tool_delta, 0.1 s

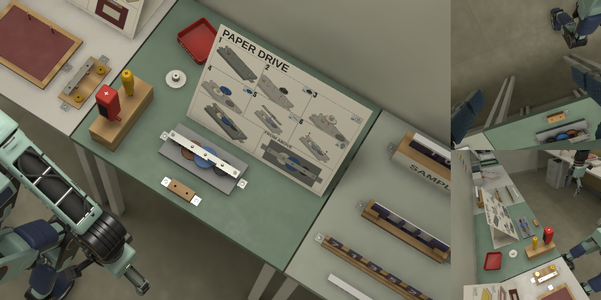R -149 1518 323, 0 100 0, -77 0 63, 138. Base. Camera 1746, 5 93 37, 100 -6 0

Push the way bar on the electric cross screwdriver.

R500500500500500500496
